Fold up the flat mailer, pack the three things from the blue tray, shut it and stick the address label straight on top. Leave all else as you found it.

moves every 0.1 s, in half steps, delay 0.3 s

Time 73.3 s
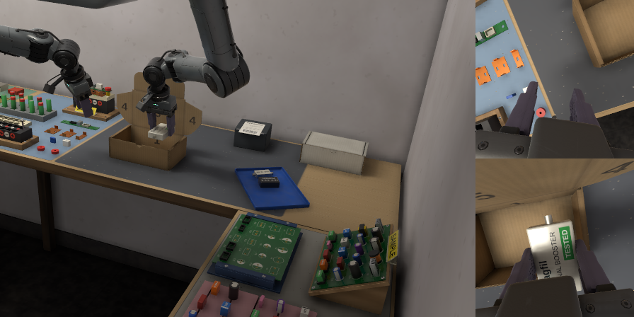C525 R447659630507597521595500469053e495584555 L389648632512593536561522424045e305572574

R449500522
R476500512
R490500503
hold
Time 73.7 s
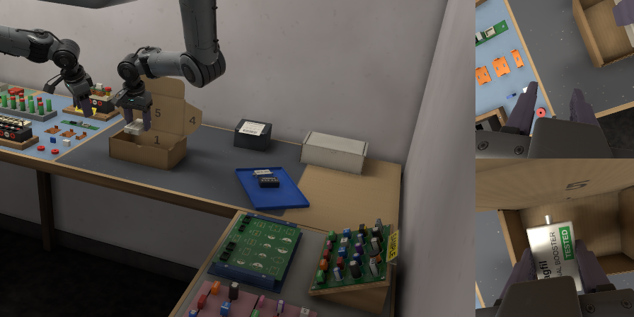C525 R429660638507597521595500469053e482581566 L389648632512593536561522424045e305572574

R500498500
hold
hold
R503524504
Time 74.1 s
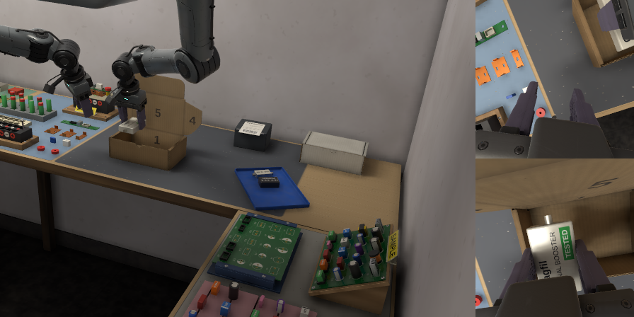C525 R427660639507597521595500469053e481581566 L389648632512593536561522424045e305572574

R503552508
R503572506
R500580502
R500570500
R500550502
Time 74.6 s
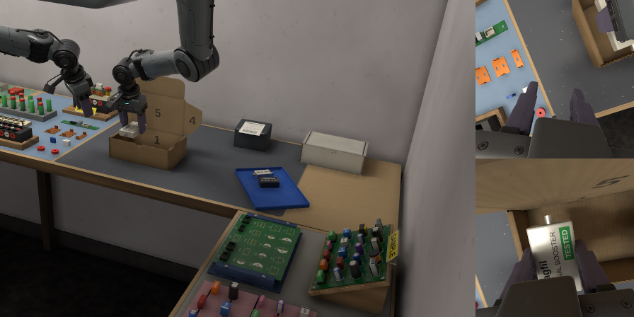C525 R427667640507597521595500469053e479579569 L389648632512593536561522424045e305572574

R500530502
R500518500500502500510
R502508498500502500508
R500502498
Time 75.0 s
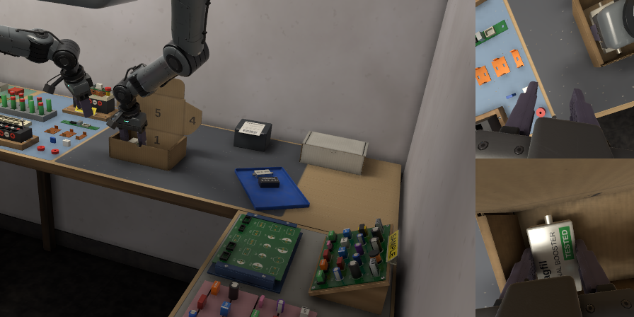C525 R428681640507597521595500469053e472578572 L389648632512593536561522424045e305572574

hold
hold
hold
hold
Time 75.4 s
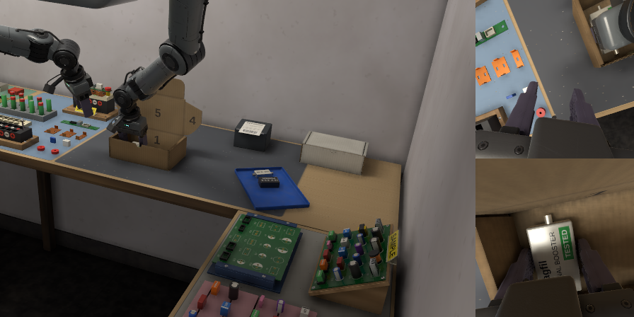C525 R428683640507597521595500469061e471578572 L389648632512593536561522424045e305572574

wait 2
R497484496
R497462492e533506491
R499434494e547508487
R502410498
R509408493
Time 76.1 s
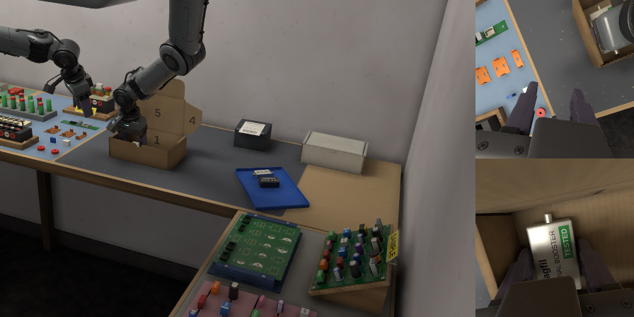C525 R427680639507597521595500469061e475579571 L389648632512593536561522424045e305572574

R524422482
R566450466
R606476451e580516429
R629494444e590508424
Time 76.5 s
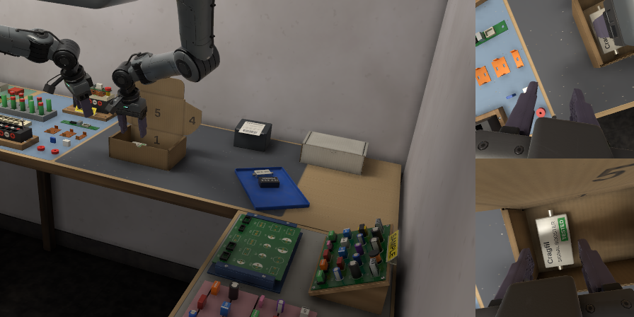C525 R428662637507597522595500469061e484582564 L389648632512593536561522424045e305572574

R629498446500494500508e592498425
R627500446500468500500e607478435
R629502446500438498500
R630504452500422498500
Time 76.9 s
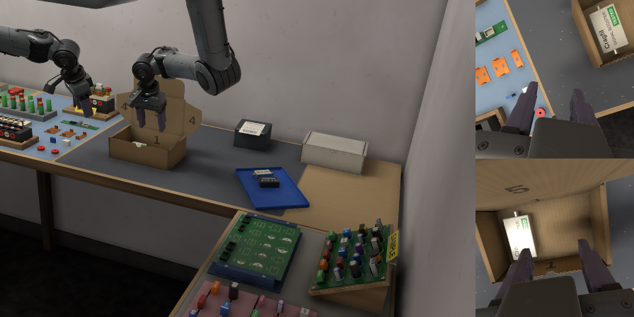C525 R451657627507597522595500469061e503584548 L389648632512593536561521424045e305572574

R629508456498418500500
R630514462498418500500
R633518468500418500500
R631520472500416502500
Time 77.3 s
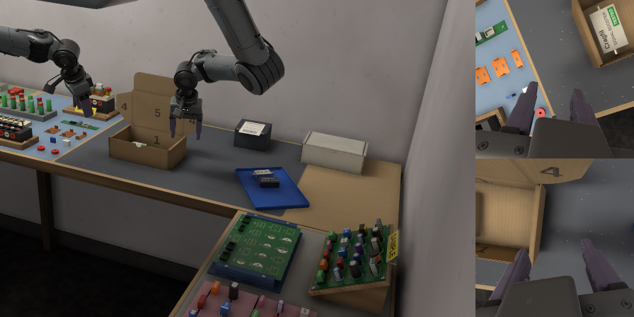C525 R479657616497597523599499516069e529571538 L389648632512593536561521424045e305572574

R631520472500416500500
R631520472500416500500
R631520470500416500500
R631520472500416500500
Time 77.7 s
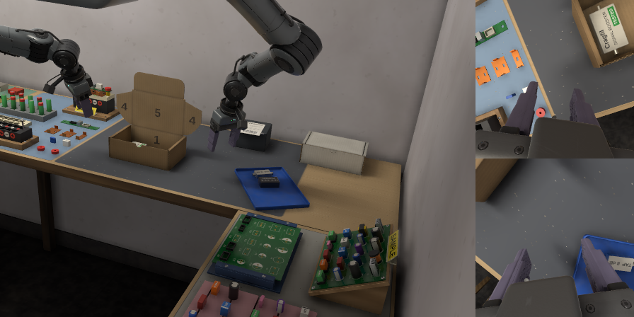C525 R509661609484597516570500572069e542558535 L389648632512593536561521424045e305572574

R625520473500418500500
R602516478500434500500
R575510485500452498500
R539506492500474498500
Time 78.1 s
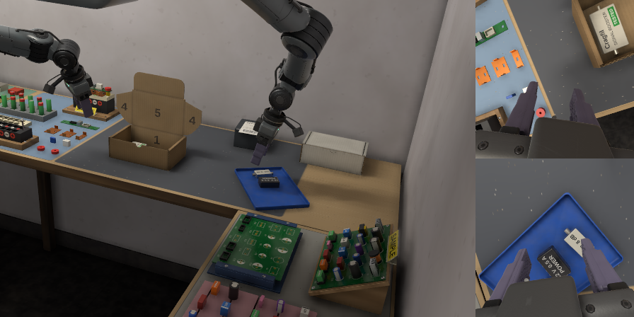C525 R538666602477597503513500599069e544552545 L389648632512593536561522424045e305572574

hold
R500502498
hold
R500500500500500500500
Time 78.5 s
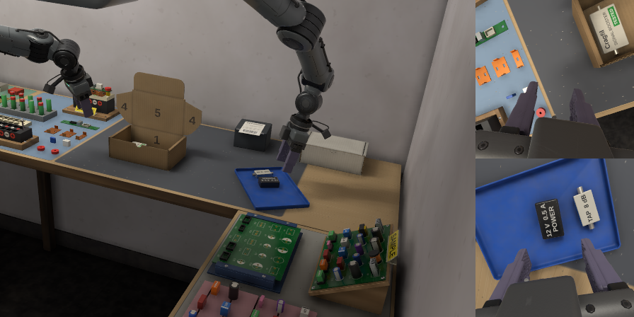C525 R551667600477597496484500599069e542552552 L389648632512593536561522424045e305572574

hold
R490506500500508500510
R469520499500524500500
R453536497500534500500
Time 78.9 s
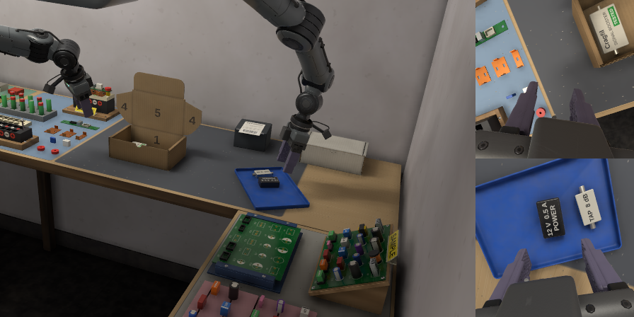C525 R551667600477597496484500599069e542552552 L389648632512593536561522424045e305572574

R443552499500538500500
R452556501500530500500
R472550500
R490534502502504500460
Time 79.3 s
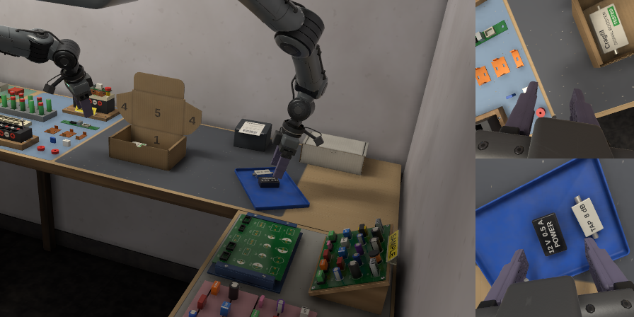C525 R542675599477597501506500600079e540557547 L389648632512593536561521424045e305572574

R493526495498500500460
R489524483494498501460
hold
R485522484490498503460
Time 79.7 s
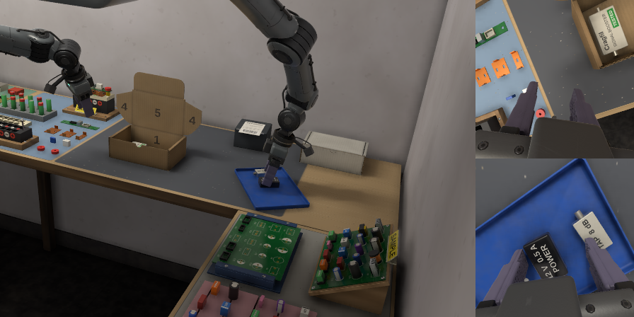C525 R540680602478597507513496599079e538560547 L390648632512593536561521424045e305572574

R491520483490498502460
R493520481490498500460
R492516487492500499490
R492516487494500499490
